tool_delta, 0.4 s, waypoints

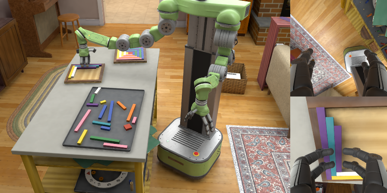R -460 1008 1881, -1 100 0, 2 0 -100, 19, tips 18 -18 130, 18 17 130, -18 17 131, -18 -17 131. L 275 1015 1188, 0 100 0, -69 1 73, 126, tips 18 74 147, 18 -74 147, -18 -74 147, -18 74 147. Base. Camera 1848, -1 57 82, 100 2 0

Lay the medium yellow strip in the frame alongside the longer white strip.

R504554462500500475506t500497501i500502500m500503500r500498500 L500500500500500500500 B500500500
